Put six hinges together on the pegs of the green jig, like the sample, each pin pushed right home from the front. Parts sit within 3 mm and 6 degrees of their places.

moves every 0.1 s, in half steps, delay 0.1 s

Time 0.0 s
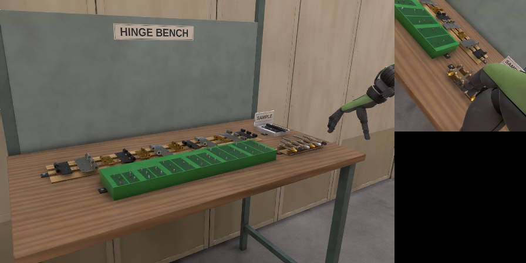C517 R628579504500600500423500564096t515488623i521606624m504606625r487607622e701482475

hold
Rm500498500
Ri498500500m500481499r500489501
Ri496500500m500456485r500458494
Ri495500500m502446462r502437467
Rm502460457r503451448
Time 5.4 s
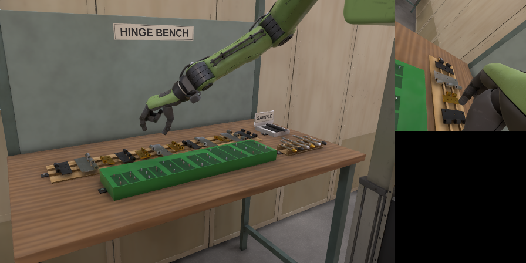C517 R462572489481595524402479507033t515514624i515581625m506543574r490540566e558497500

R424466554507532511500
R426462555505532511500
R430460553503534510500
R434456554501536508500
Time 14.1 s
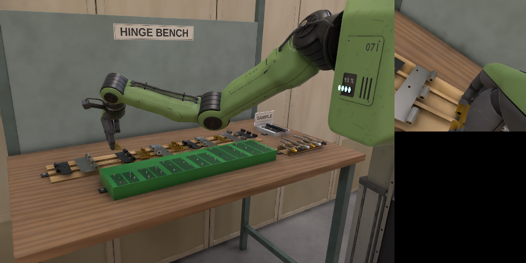C517 R432586488504600502463499593022t515521624i514572625m506544564r490543557e514555469

R551510468500512498500
R546512474500512498500
R528510484
R511504493
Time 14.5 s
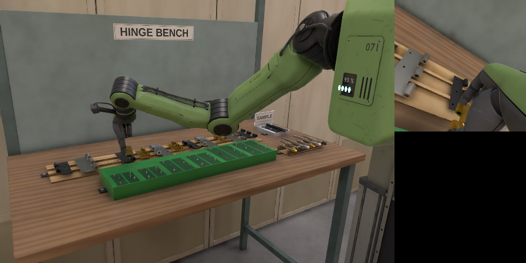C517 R442588482504600503471499596022t515521624i515572625m506545563r490543557e519559470

hold
hold
B499500501
B494500511
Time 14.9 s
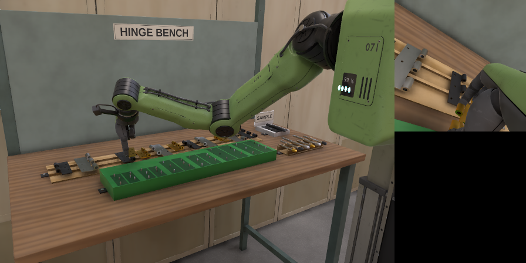C517 R443589482505600503472499596022t515521624i515572625m506545563r490543557e519559470

B484500527
R502496498 B473499546
R504494497 B465498558
B462498563
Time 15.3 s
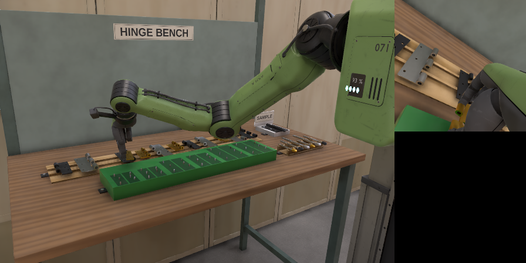C517 R442589470505600503463499593022t515521624i515572625m506545563r490543557e519559464

B464498559
B471499549
B480499533
hold
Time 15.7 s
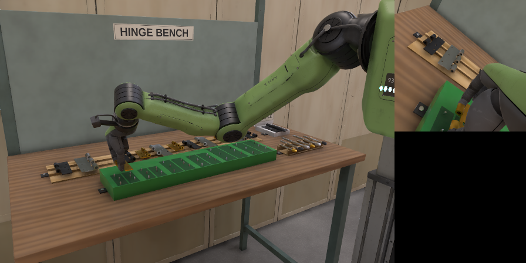C517 R445588450504600503448499586022t515521624i515572625m506545563r490543557e521559457

R498502502
hold
hold
hold
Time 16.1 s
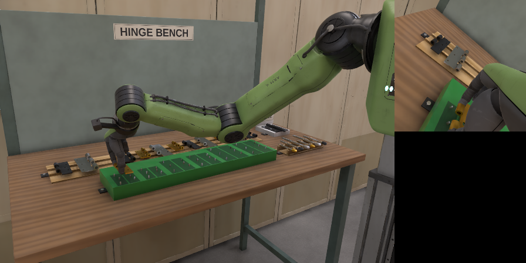C517 R445589449504600504448499585022t515521624i515572625m506545563r490543557e522559457

R504498501500500500500
R505508505502500498500
R509516509
R513520512502500498500
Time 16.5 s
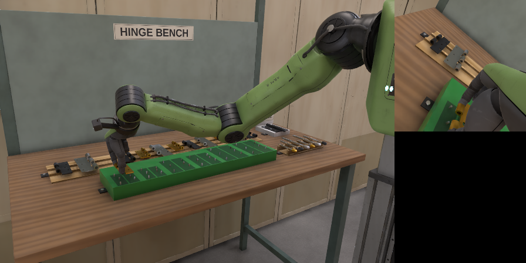C517 R445590449505600504448499585022t515521624i515572625m506545563r490543557e522560458

R513516510502500498500
R511514508502500498500
R507510505502500498500
R505506505
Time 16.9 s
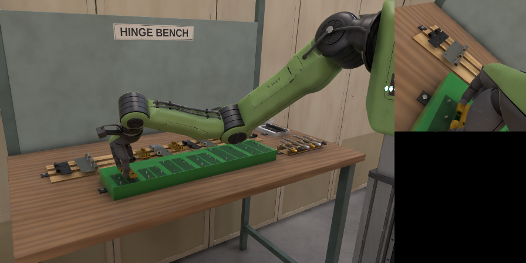C517 R448593451506600506448498585022t515521624i515572625m506545563r490543557e524561459

R502502502
Rt501529491i504471491r500501499
hold
hold
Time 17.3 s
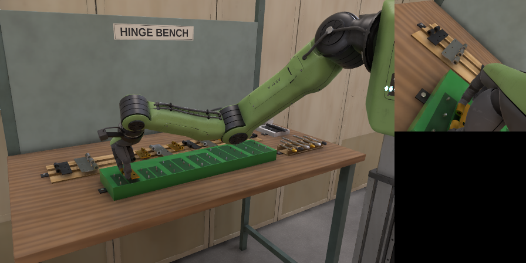C517 R448594452506600507448497585022t514521624i515572625m506545563r490543556e524561459

hold
R500502500
R502504500
R502506500
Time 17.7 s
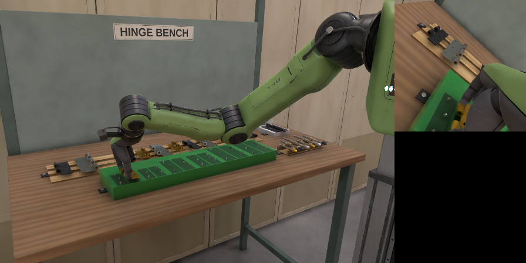C517 R448594452506600507448498585022t513522624i514572625m506545563r490544556e525561459

R500508498
R500508498
R500508500500502500500
R502506500
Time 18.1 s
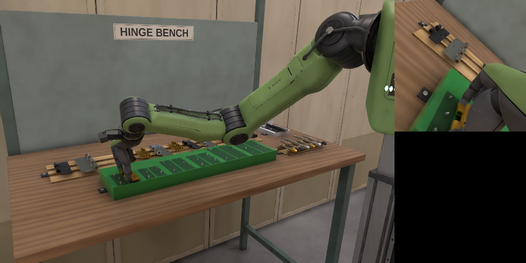C517 R448596452506600506448498585022t514522624i514572625m506545563r490544556e525562459

R502504500500500500500
hold
hold
R500500500
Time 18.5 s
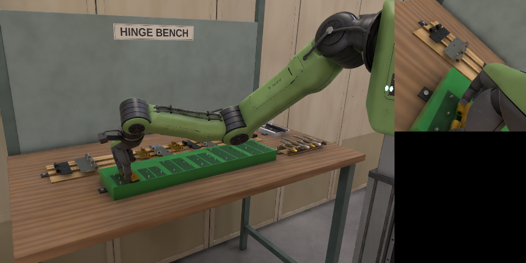C517 R448596452506600506448498585022t514522624i514573625m506545563r490544556e525562459

hold
hold
hold
Rt502518496i503482496
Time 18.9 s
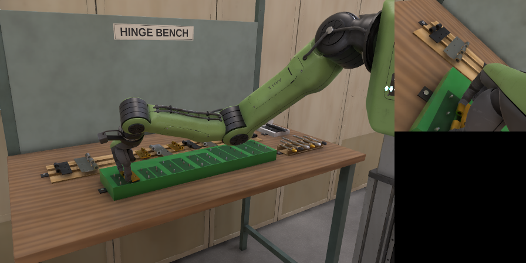C517 R448596452506600506448498585022t514522624i514573625m506545563r490544556e525562459

Rt500503500i500497500
Rt500499500i500501500
Rt500498500i500502500
Rt500497500i500503500
Rt500494500i500505500m500499502r500499502
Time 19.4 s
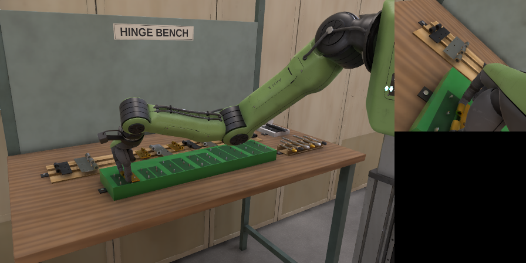C517 R448596452506600506448498585026t513520624i514576626m506545563r490544556e525562459

Rt501490500i501507500m500499505r500499505
Rt502490500i501504500m500500506r500499505
Rm500500506r500499505
Rt501499500m500500505r500499504
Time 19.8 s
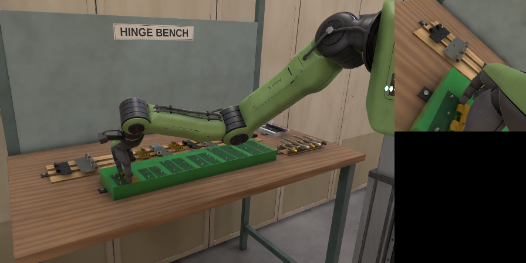C517 R448596452506600506448498585038t515510624i515582626m506545568r490542561e525562459

Rt500503500m500499505r500498504
Rr500499503
hold
Rr500500501
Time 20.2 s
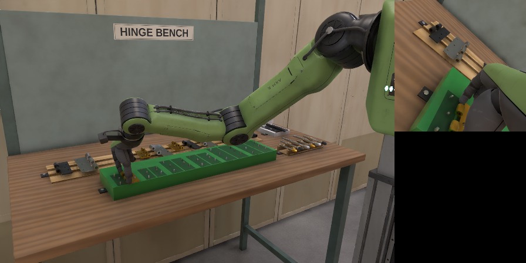C517 R448596452506600506448498585036t515512624i515582626m506544574r490540566e525562459

hold
R502496500
R504490501
R502482500502500498500t500492500i500507500
R492474499500498498500t500485500i500514500
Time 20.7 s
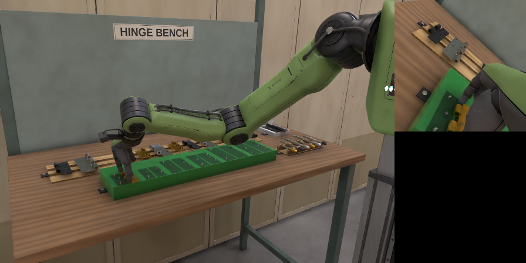C517 R449594452507600507448498585038t515510624i515584626m506544574r490540566e525561459

R478472499500496500500
R463480505498492500500
R448486509498490502500
R436488514496488501500
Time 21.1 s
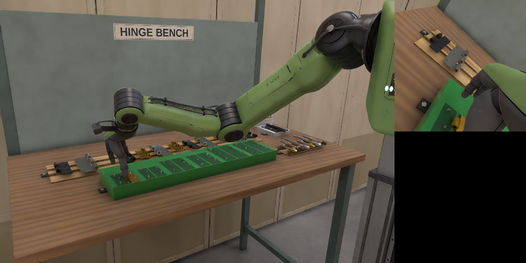C517 R441590453506600506444499583057t515497624i515596626m506544574r490540566e520558457

R431490515496486501500
R429492515496484503500
R433494515497482504500
R437496516497482506500
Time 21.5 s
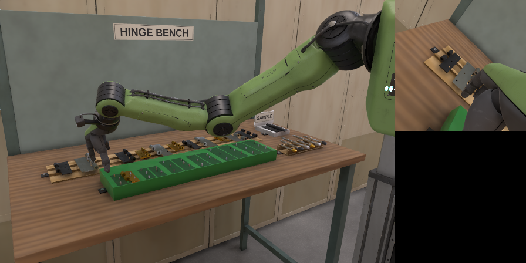C517 R427588456505600504435501576058t515497624i515596626m506544574r490540566e513552452

R442498514497482506500
R444502513497482506500
R454504510499484506500
R475504505
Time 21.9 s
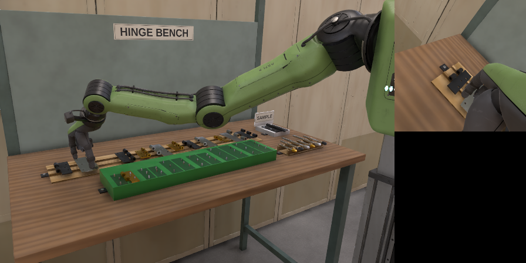C517 R415588458502600502426500567058t515497624i515596626m506544574r490540566e507545448

hold
hold
R500500498500500500500
B496500493
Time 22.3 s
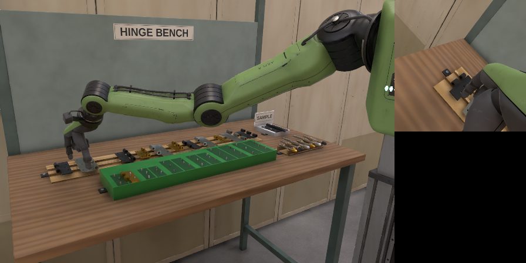C517 R414589459501600502425499567058t515497624i515596626m506544574r490540566e507545448

R500500500 B489500477
B480501457
R507496509 B473502439
R505496509 B469502429
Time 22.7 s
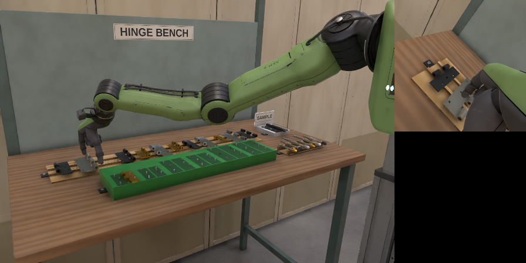C517 R426589480501600503432499573058t515497624i515596626m506544574r490540566e518545461

R501498504 B468503426
B471503432
B476502444
R499500496 B484502464
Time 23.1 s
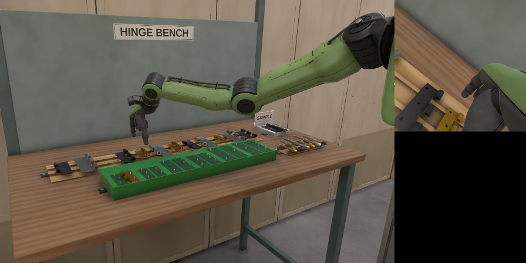C517 R455588519501600502446499584058t515497624i515596626m506544574r490540566e540545483

B493501483
R497502494
R495502493
hold
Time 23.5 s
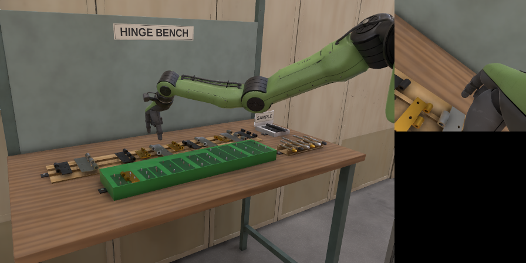C517 R459589525502600502449499586058t515497624i515596626m506544574r490540566e545545487

R504498501
hold
hold
hold
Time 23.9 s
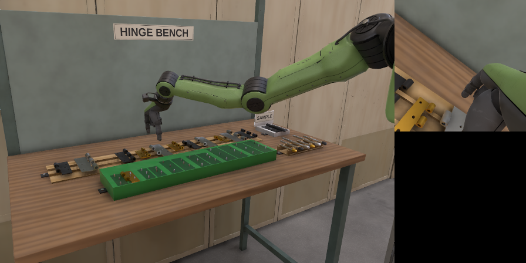C517 R459589524501600502448499586058t515497624i515596626m506544574r490540566e545545487

hold
hold
R502502500 B500500500
R502516498
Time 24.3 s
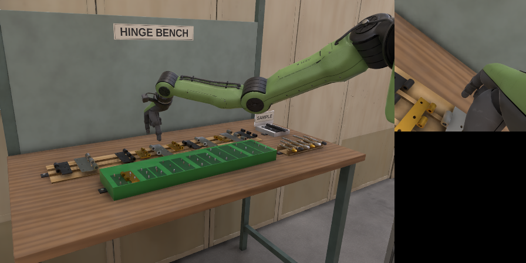C517 R459589524501600502448499586058t515497624i515596626m506544574r490540566e545545486

R504530499
R504536499498500500500
R504534501
R504532499
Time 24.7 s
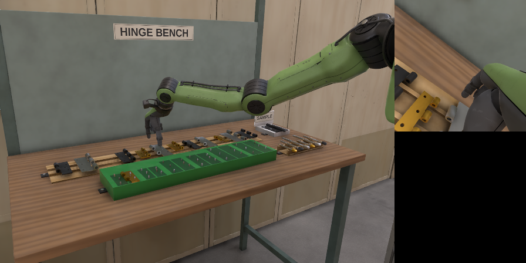C517 R460595524502600501448500586058t515497624i515596626m506544574r490540566e545547486

R504528499500500502500
R502524500
R500522500498500502500
R498518500
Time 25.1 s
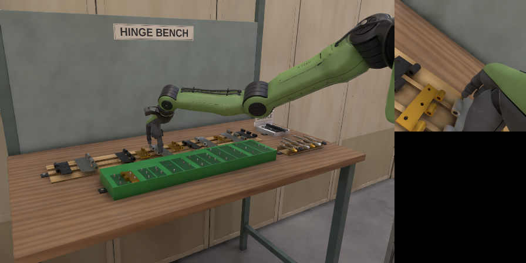C517 R460601524501600500448500586058t515497624i515596626m506544574r490540566e546548485

R500514500500500502500
R500508500
hold
hold
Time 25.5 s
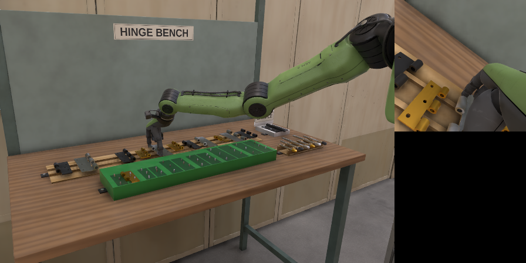C517 R460603524500600500448500586058t515497624i515596626m506544574r490540566e546548485

Rt500505500i500498499
Rt500512500i500490499
Rt500512500i500489500
Rt500512500i500488500
Rt500508501i501491501m500500499r500500499
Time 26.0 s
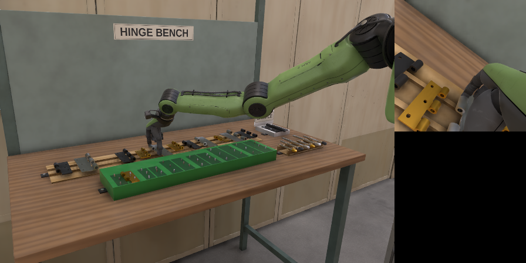C517 R460603524500600500448500586046t515505624i515589625m506544574r490540566e546548485

Rt501522499i502477499m500500497r500500497
Rt502535495i503465495
Rt502537494i503464494m500500497r500500497
Rt503538493i504463493m500500497r500500497
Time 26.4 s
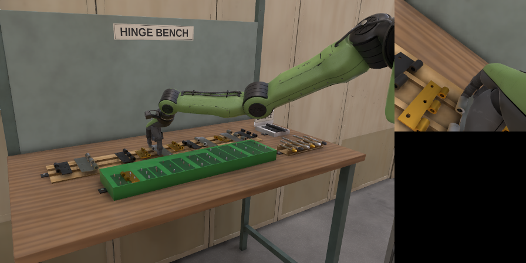C517 R460603524500600500448500586043t515507625i515587625m506544571r490540563e546548485

Rt503537493i504463493m500500497
Rm500500497r500500497
Rm500500497
Rm500500497r500501497
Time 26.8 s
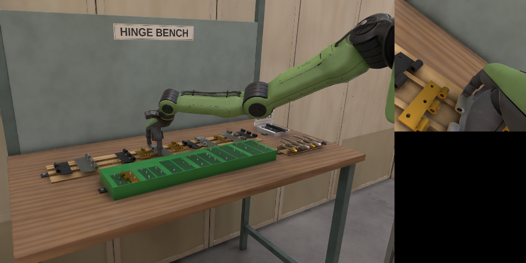C517 R460603524500600500448500586043t515507624i516587626m506544567r490540559e546548485

R500498498
R500488500m500500497r500501498
R500478500500500498500
R500468498500502498500
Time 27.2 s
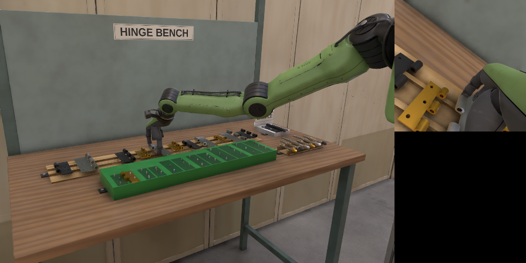C517 R460601524501600500448500586043t515507624i516587626m506544563r490542557e546548485

R503460492503502496500m500501499r500501499
R514454486503504496500
R523450479505504495500
R533454466505504495500
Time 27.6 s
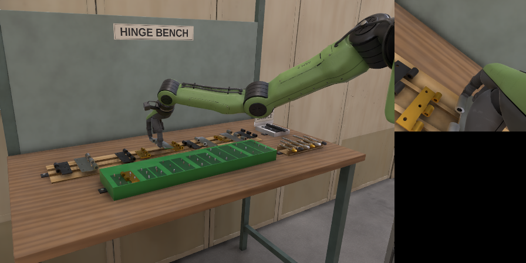C517 R463592521503600502450499587044t515507624i516587626m506545562r490543556e548549487

R540460455503506492500
R547474452503506492500
R551486454503506492500
R552498459503506492500
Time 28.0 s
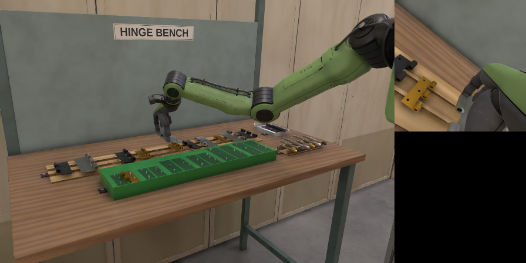C517 R472587512507600505454499589044t515507624i516587626m506545562r490543556e554554489

R551504462
R549508466503504494500
R546510472501504494500
R529508482
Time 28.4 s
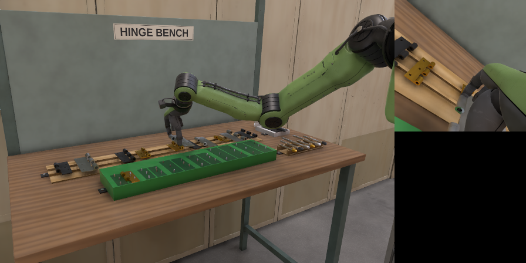C517 R483588506511599507457499590044t515507624i516587626m506545562r490543556e560559490

hold
Rt504536494r500501500
hold
B499500500
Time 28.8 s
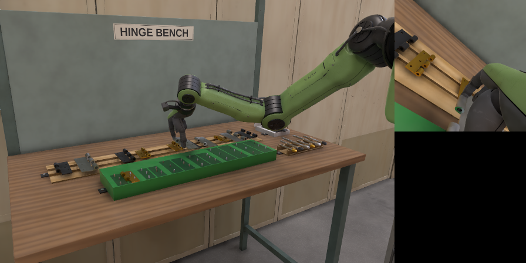C517 R484589505512599506457499590044t516507625i516587626m506545562r490543556e561560490

B492500502
R502498500500500500500 B480500506
B465500511
B452499516
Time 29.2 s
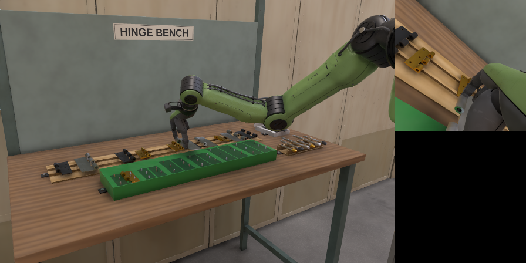C517 R489589505512599507456499590044t517507625i516587626m506545562r490544556e567560491

B443499519
B439499519
B438499518
B440499519
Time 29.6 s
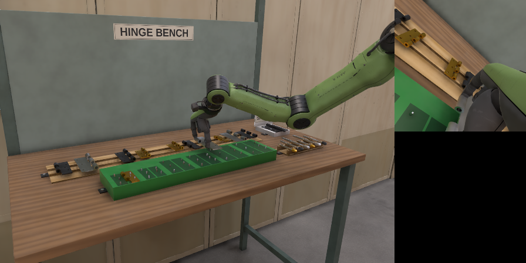C517 R508589504511599507451499587044t517507625i516587626m506545562r490544556e586560495

B448499516
Rt501537493 B459499512
B472500508
B487500503
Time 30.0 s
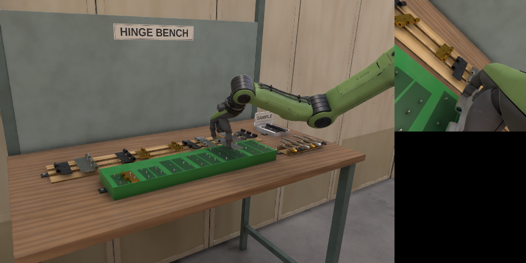C517 R523588504511599508448499585044t517507625i516587626m506545562r490544556e600560498

hold
hold
hold
hold
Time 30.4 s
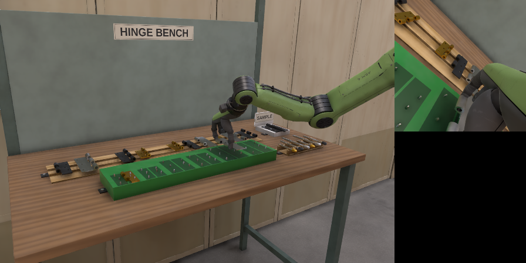C517 R522589504511599508448499585044t516507624i516587626m506545562r490544556e600560498

hold
hold
hold
R506508501500500498500
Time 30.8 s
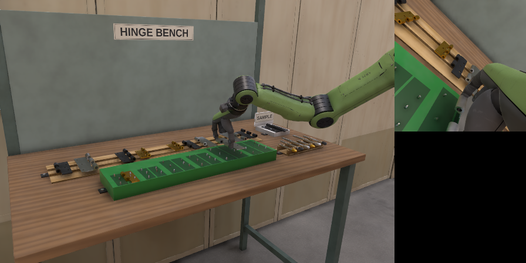C517 R522589504511599508448499585044t516507624i516587626m506545562r490544556e600560498

R512514504502500498500
R515516506502500498500
R511514506502500498500
R510514503503500496500
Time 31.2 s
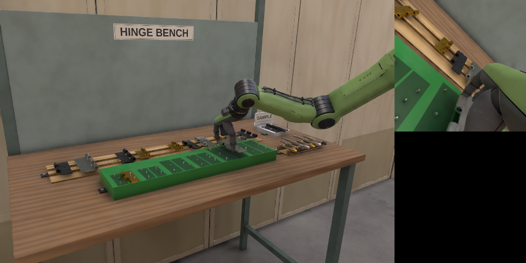C517 R525592505512599509448499585044t516507624i516587626m506545562r490544556e603561499

R510510501
R506504501
hold
hold
